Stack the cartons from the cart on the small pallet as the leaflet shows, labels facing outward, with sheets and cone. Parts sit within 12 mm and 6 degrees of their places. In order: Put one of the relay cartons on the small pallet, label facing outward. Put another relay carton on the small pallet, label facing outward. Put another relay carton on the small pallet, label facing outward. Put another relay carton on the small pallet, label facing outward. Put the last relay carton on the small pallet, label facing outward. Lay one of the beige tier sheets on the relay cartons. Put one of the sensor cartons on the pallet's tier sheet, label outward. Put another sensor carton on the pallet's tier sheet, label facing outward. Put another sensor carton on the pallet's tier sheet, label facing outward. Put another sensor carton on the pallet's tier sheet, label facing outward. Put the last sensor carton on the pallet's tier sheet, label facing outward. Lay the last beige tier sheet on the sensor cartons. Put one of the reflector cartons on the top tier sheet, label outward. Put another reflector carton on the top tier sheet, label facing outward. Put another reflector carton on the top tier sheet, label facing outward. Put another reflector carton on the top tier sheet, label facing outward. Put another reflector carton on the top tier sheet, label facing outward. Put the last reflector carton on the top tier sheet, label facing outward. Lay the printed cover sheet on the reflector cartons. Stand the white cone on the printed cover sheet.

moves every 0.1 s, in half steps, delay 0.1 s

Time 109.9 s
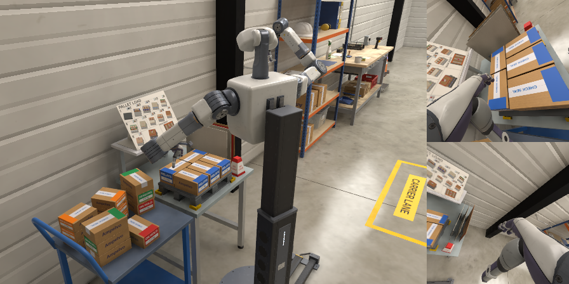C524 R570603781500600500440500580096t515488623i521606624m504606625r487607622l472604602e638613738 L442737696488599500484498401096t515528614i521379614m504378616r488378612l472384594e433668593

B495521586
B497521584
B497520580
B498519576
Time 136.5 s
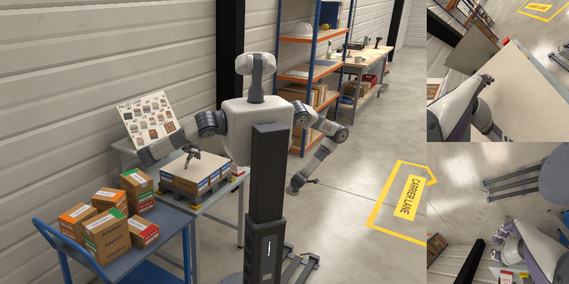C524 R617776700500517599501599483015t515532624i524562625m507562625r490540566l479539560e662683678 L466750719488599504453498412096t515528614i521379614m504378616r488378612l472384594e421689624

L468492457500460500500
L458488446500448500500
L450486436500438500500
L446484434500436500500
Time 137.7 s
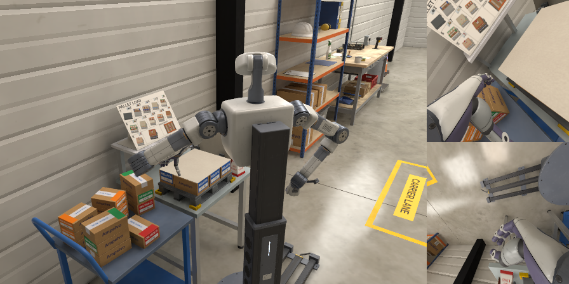C524 R617776700499517599500599483015t515532624i524562625m507562625r490540566l479539560e662683678 L438742683492599492565499424096t515528614i521379614m504378616r488378612l472384594e417684596

L446492432498434499500
L448494433498434499500
L448496433497434501500
L447496430497434501500
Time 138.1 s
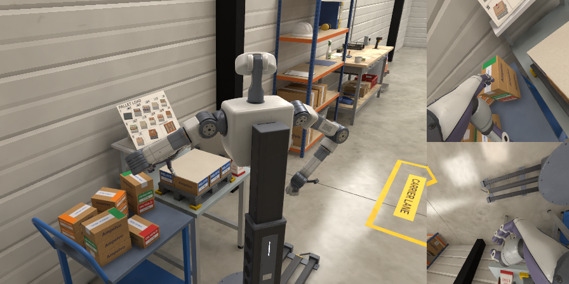C524 R617776700500517599501599483015t515532624i524562625m507562625r490540566l479539560e663683678 L427740669497599489592498460096t515528614i521379614m504378616r488378612l472384594e416679591

L447498430498434499500
L447498430498434499500
L448500433498434499500
L448502433497434501500e492466483
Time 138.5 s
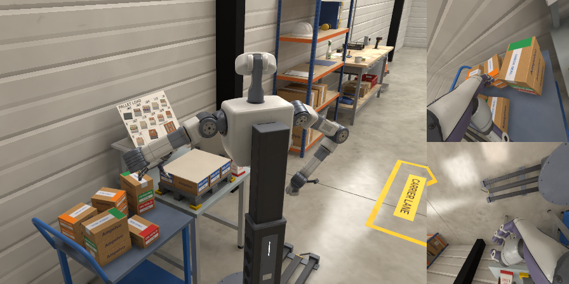C524 R617776700500517599500599483015t515532624i524562625m507562625r490540566l479539560e663683678 L417740656502599489600498504096t515528614i521379614m504378616r488378612l472384594e415674586

L448502433498434499500e492462483
L448502433498434499500e492460483
L449504434498436499500e493462484
L448504435499434502500
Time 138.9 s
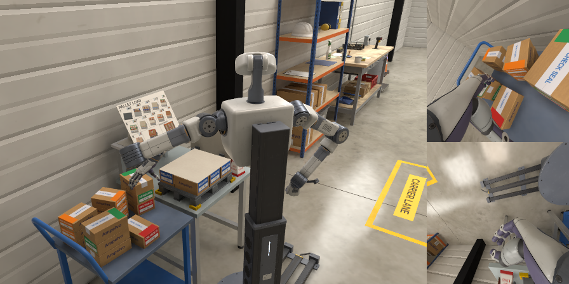C524 R617776700500517599500599483015t515532624i524562625m507562625r490540566l479539560e662683678 L407740642508599490588498548096t515528614i521379614m504378616r488378612l472384594e413667582

L450504436499434502500
L450504436500434500500
L448504435498436499500
L447502437498436499500
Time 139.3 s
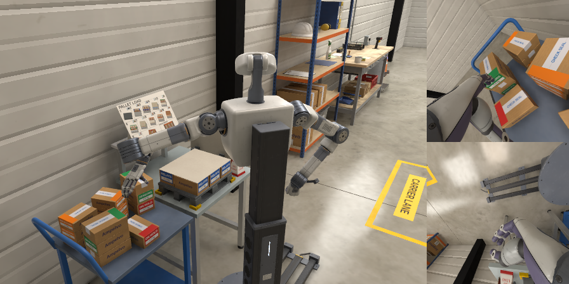C524 R617776700500517599500599483015t515532624i524562625m507562625r490540566l479539560e663683678 L397741630511599495558498581096t515528614i521379614m504378616r488378612l472384594e412660579

L450502436498436499500
L453502436500434500500
L453502431499434502500
L453500431499434502500e515520479
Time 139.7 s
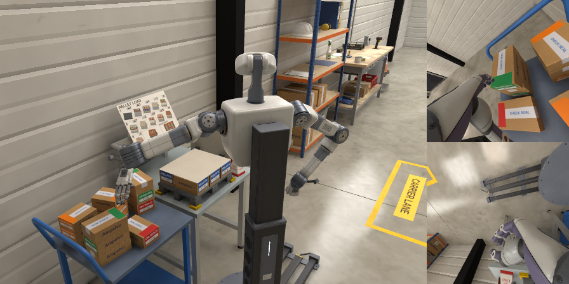C524 R617776700499517599501599483015t515532624i524562625m507562625r490540566l479539560e663683678 L387741618513599500517498599096t515528614i521379614m504378616r488378612l472384594e415662573

L455500428497436501500e506498487
L455498428500436500500e506496487
L456496426500436500500e511506486
L460496424500434500500e512516488
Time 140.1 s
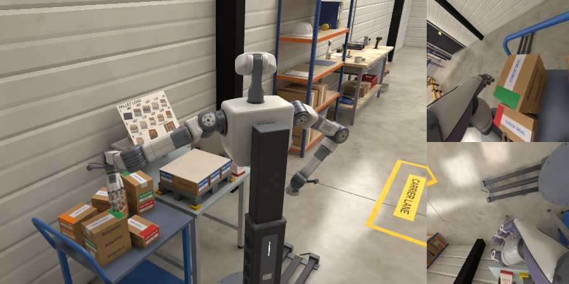C524 R617776700500517599501599483015t515532624i524562625m507562625r490540566l479539560e663683678 L378741604512599506472498596096t515528614i521379614m504378616r488378612l472384594e417664570

L463498423499436502500e510516492
L465500427499442502500e501502498
L473504441498454499500e494486506
L480506457498466499500e492488509
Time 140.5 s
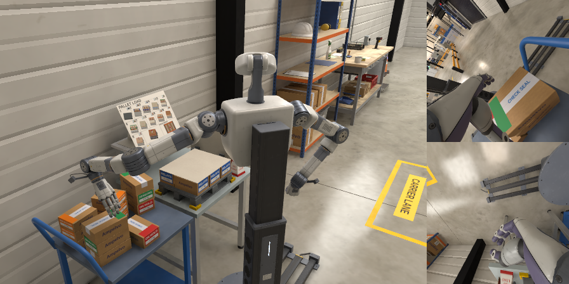C524 R617776700500517599500599483015t515532624i524562625m507562625r490540566l479539560e662683678 L371741589508599510435498576096t515528614i521379614m504378616r488378612l472384594e419667568

L489506477499480502500e494496506
Le499502502
hold
hold
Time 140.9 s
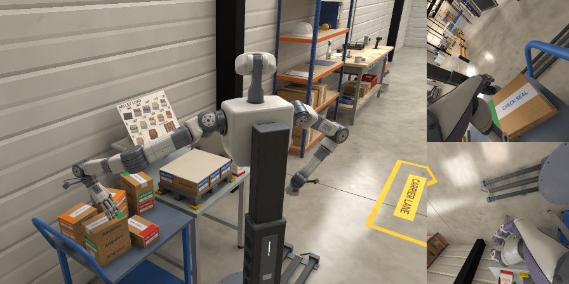C524 R617776700500517599501599483015t515532624i524562625m507562625r490540566l479539560e663683678 L369742585507599510426498567096t515528614i521379614m504378616r488378612l472384594e418665569

hold
L501522503
L502544504500502500500
L502554504
